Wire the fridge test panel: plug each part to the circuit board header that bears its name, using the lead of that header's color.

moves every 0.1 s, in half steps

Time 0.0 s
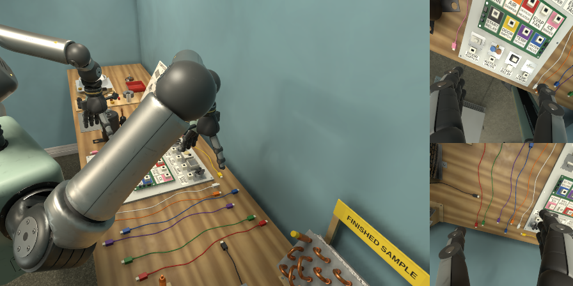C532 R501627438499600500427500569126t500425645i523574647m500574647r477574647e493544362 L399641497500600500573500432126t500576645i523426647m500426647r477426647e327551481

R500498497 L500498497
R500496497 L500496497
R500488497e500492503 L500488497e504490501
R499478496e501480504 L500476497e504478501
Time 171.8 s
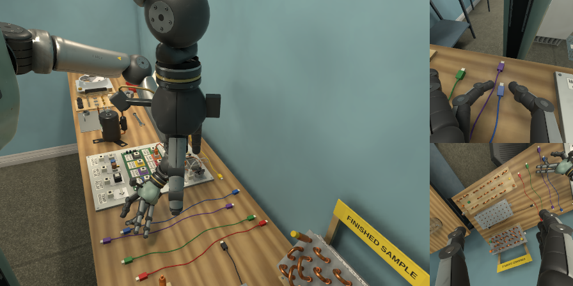C532 R492571343499600500499500600126t500425645i523574647m500574647r477574647e432488296 L438685425440564453442506582024t500522645i523397629m500480646r477399630e441576485

hold
hold
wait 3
L499498501
hold
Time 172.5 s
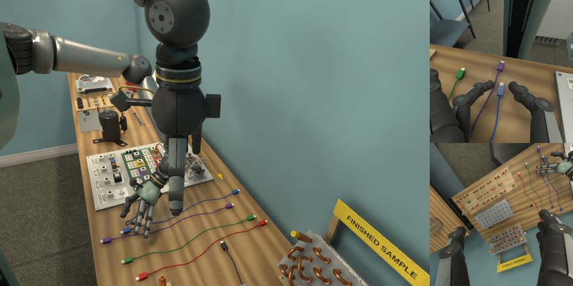C532 R492571343499600500499500600126t500425645i523574647m500574647r477574647e432488296 L438685425440564453442506581024t500522645i523397629m500480646r477399630e441576485

hold
hold
L503522497500504500500
L506544497500508500500
L504548496
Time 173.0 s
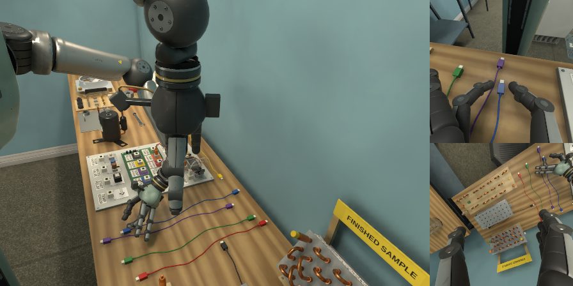C532 R492570343499600500499500600126t500425645i523574647m500574647r477574647e432488296 L439690425438564454445506583024t500522645i523397629m500480646r477399630e443579480

L503540497500504500500
L499530499
L497518500
L497508500
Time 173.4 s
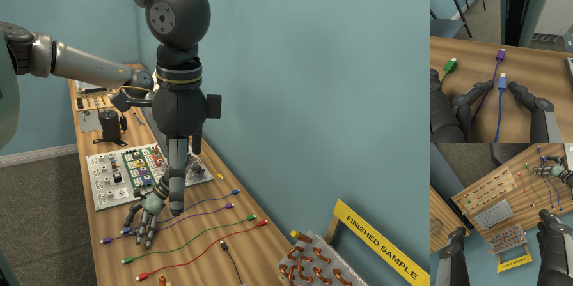C532 R492571343499600500499500600126t500425645i523574647m500574647r477574647e432488296 L439697425437564455446506584024t500522645i523397629m500480646r477399630e444584475

hold
hold
hold
L499502499
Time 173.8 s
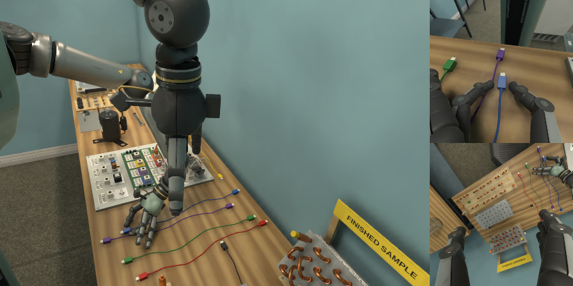C532 R492571343499600500499500600126t500425645i523574647m500574647r477574647e432488296 L439697425437564455446506584025t500522645i523397629m500480646r477399630e444584474

L499506499
hold
hold
hold
hold
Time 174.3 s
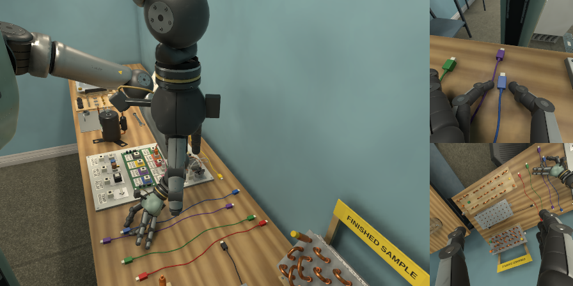C532 R492571343499600500499500600126t500425645i523574647m500574647r477574647e432488296 L439697425437564456446505584024t500522645i523397629m500480646r477399630e444585474

Lt500497500m500503500
Lt500495500m500505500
L497504500
L499504499t500495500m500505500
Lt500495500m500505500
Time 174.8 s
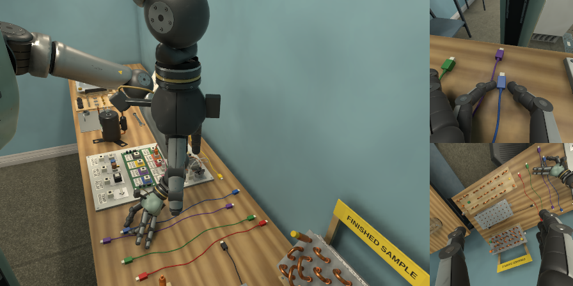C532 R492571343499600500499500600126t500425645i523574647m500574647r477574647e432488296 L439697425437564456446505584018t500520645i523397629m500484646r477399630e444585474

Lt500495500
Lt500494500
Lt500498499
Lt500483493i500503503m500523489r500501500
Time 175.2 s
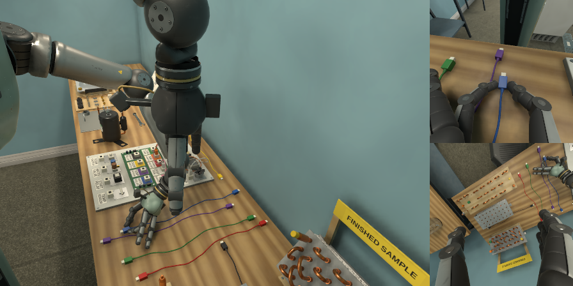C532 R492571343499600500499500600126t500425645i523574647m500574647r477574647e432488296 L439697425437564456446505584014t500519646i523397629m500487647r477399630e444584474

Lt500470483i500506505m500541471r500503503
Lt500464478i500506505m500546463r500506505
Lt500466479i500506505m500543466r500506505
Lt500466480i500506505m500544465r500507505
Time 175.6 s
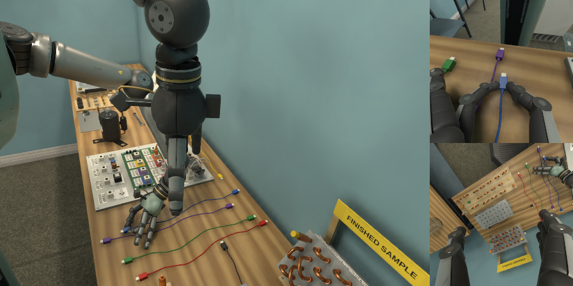C532 R492571343499600500499500600126t500425645i523574647m500574647r477574647e432488296 L439698425437564456446505584008t500517644i523403634m500490645r477403634e444585474

Lt500465479i500506505m500546463r500507505
Lt500464478i500507505m500547460r500507505
hold
hold
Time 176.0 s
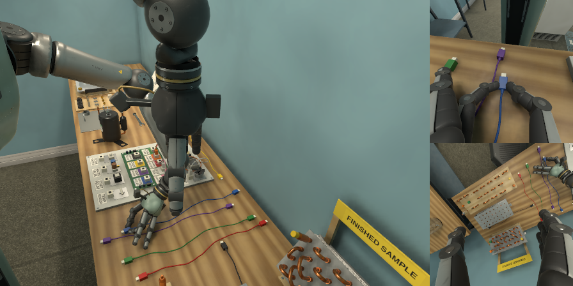C532 R492571343499600500499500600126t500425645i523574647m500574647r477574647e432488296 L440698425438564455446507584008t500516644i523410640m500490645r477407637e444584475

hold
L497480503t500460472i500502501m500551451
L503456508506500497500t500459471m500552448
L516436515511500483500t500460473i500503501m500551452r500501501
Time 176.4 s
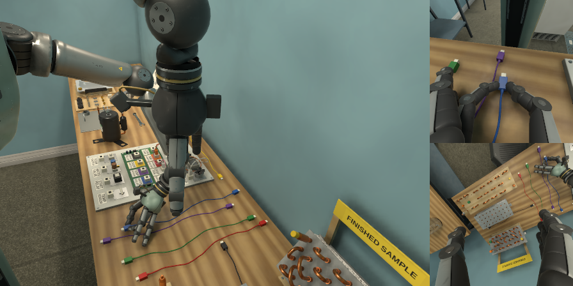C532 R492571343499600500499500600126t500425645i523574647m500574647r477574647e432488296 L440693425439565456446506584008t500516644i523413641m500490645r477412641e444581478

L524430524519500469500t500465478i500505503m500547460r500501500
L532434531525500457500t500469483i500507504m500542468r500502501
L534444533528500454500t500474487i500507504m500536476r500503502
L537452533528500454500t500477489i500504502m500533480r500505502
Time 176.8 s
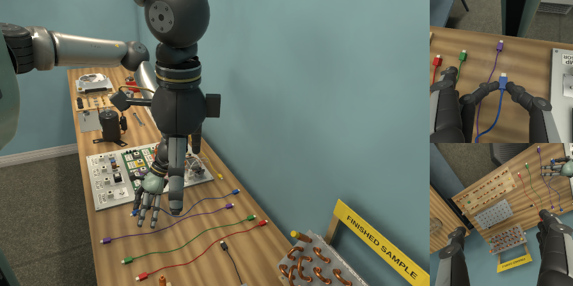C532 R492570343499600500499500600126t500425645i523574647m500574647r477574647e432488296 L446682431457584466448507585008t500516644i523418644m500490645r477414642e438565494

L542458535528500452500i500501500r500502501
L542464538526502453500r500499499
L539468540526502453500t500479490m500530482r500501500
L537470542528500452500i500501500r500501500
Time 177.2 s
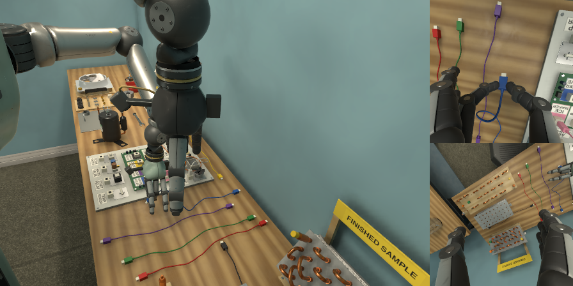C532 R492571343499600500499500600126t500425645i523574647m500574647r477574647e432488296 L456673440489598484451508587009t500517644i523421645m500490646r477417643e431556501

L535472542528500452500t500477489m500533479r500502501
L533474543528500452500i500502500r500503501e478504517
L533476546526500453500t500472486i500501500m500538473e473514519
L530478549528500452500t500468482m500543467
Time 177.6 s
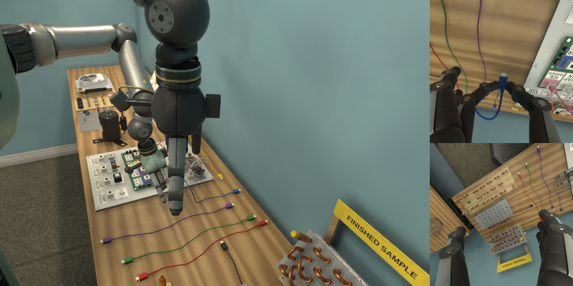C532 R492571343499600500499500600126t500425645i523574647m500574647r477574647e432488296 L465668450524597504454508588009t500517644i523423645m500490646r477420644e425556506

L526480551526502453500t500465478m500547460r500502501e462522525
L516484552521502462500t500462474m500550453e441524535
L506486554517502469500t500459470m500553446e423520542
L497486555514502474500t500459471e410512544
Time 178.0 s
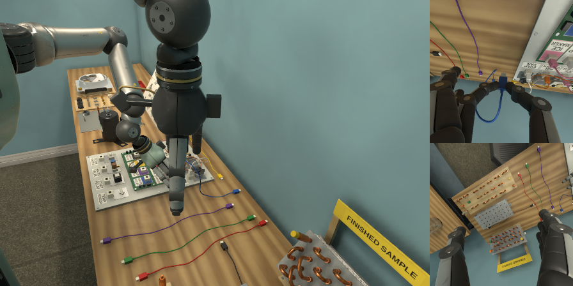C532 R492571343499600500499500600126t500425645i523574647m500574647r477574647e432488296 L471663463554582520458506590008t500516643i523423645m500490645r477422645e414560513

L471488564510502484500e383506548
L446492573504502493500t500460472e366496543
L425502566e373492530
L412512554e396492516
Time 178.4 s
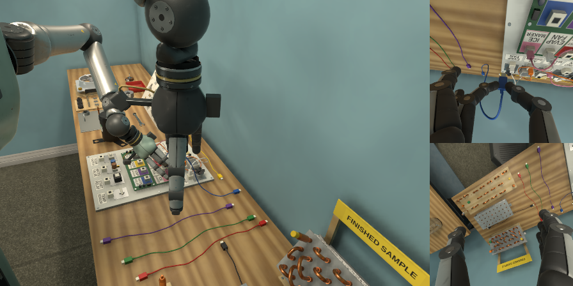C532 R492570343499600500499500600126t500425645i523574647m500574647r477574647e432488296 L460663477559578523458505591008t500515643i523423645m500490645r477423645e387560522

L407524538501504499500
L413532530
L427540521503502497500t500463476m500551453
L444544515t500467481i500502501m500547461r500502501
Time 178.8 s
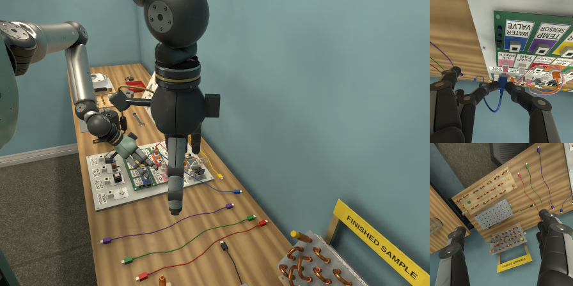C532 R492570343499600500499500600126t500425645i523574647m500574647r477574647e432488296 L441670485559577523460504592008t500515643i523423645m500490645r477423645e378560523

L465540508t500472485i500506503m500542469r500505502e511532494
L484530502t500477489m500536477e510526496
L491518497t500480492i500502501m500531482r500502501
L497508497t500480491i500498499r500499499
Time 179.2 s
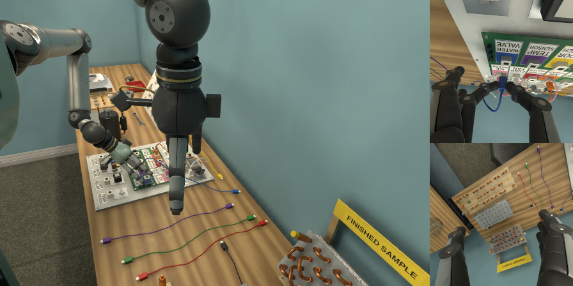C532 R492571343499600500499500600126t500425645i523574647m500574647r477574647e432488296 L436677486560577523461504592009t500516644i523428647m500490646r477427647e380565522

L496504499
Li500497498r500497499
L497500497
hold
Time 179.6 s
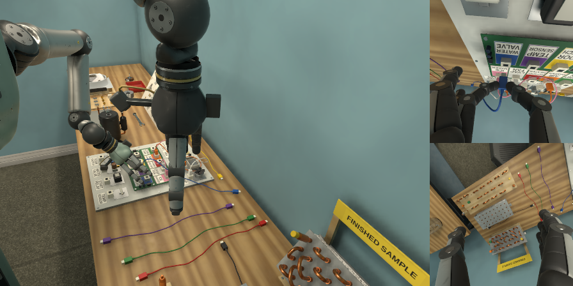C532 R492571343499600500499500600126t500425645i523574647m500574647r477574647e432488296 L436678486560577523460504592009t500517644i523425646m500490646r477424646e380566522

hold
Li500498500r500499499
hold
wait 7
L496508496496500507500
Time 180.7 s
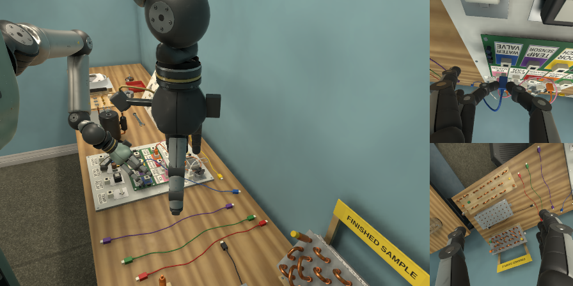C532 R492571343499600500499500600126t500425645i523574647m500574647r477574647e432488296 L436678486559577522460504592009t500517644i523422645m500490646r477422645e381566522

L496518496492500514500
L501522501492500517500t500477489m500534478
L506518508493502516500t500472486m500539473
L513508510496500510500t500468482m500543466
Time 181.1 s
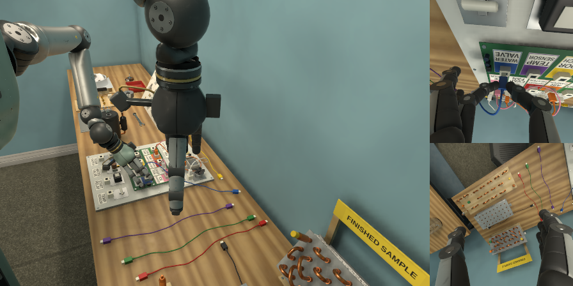C532 R492571343499600500499500600126t500425645i523574647m500574647r477574647e432488296 L437683487550584518460504592009t500517644i523422645m500490646r477422645e379563523

L516502510i500501500r500501500
L510500504t500473486i500502500m500539473r500502501
L503500500t500479490i500502501m500532480
L500502497t500480491m500531481
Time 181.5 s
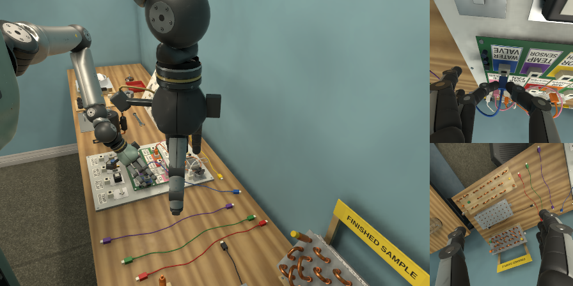C532 R492571343499600500499500600126t500425645i523574647m500574647r477574647e432488296 L439683488549585518460504591009t500516644i523424646m500490646r477424646e380562523

L497504497i500499500r500499500
L497506497
L499506499
L497508497501500496500
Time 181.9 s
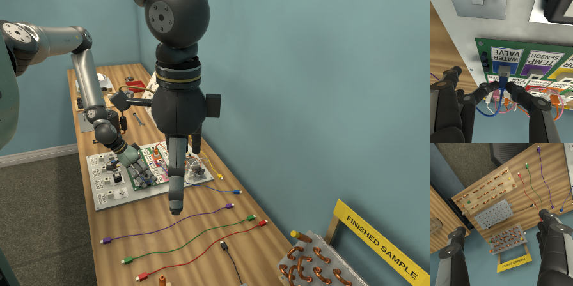C532 R492570343499600500499500600126t500425645i523574647m500574647r477574647e432488296 L439685488550585518460504591009t500517644i523423646m500490646r477423645e381563522

L496510496501500493500t500477489i500499499m500534478
L493514496500500489500t500473485m500539472
L493516499500500486500t500469482m500543466
L493516499501500487500t500465478m500547459
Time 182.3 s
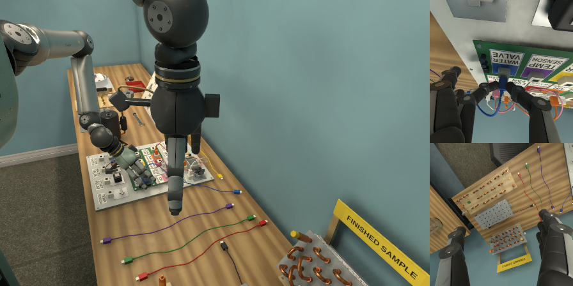C532 R492570343499600500499500600126t500425645i523574647m500574647r477574647e432488296 L438686488557580519460507591008t500516644i523423645m500489645r477423645e382567522

L496518499500500492500t500463475m500551452
L499520499t500460471m500553445
L499520499t500460472
L497520497499502501500t500460471m500553447
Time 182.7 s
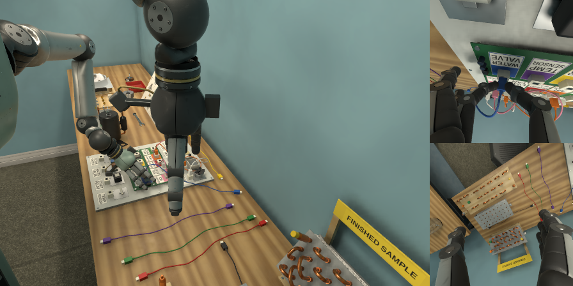C532 R492571343499600500499500600126t500425645i523574647m500574647r477574647e432488296 L439687488560578519460508591008t500514643i523423645m500489645r477423645e384570521

Lt500461472
hold
hold
hold
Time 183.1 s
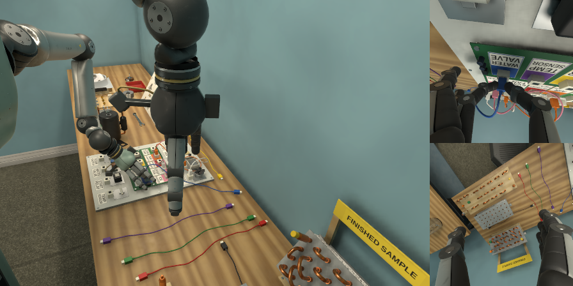C532 R492571343499600500499500600126t500425645i523574647m500574647r477574647e432488296 L439688488560578519460509591008t500514642i523423645m500488645r477423645e383570521

hold
L497506494
L497498494500500503500
L497496494501500501500
hold
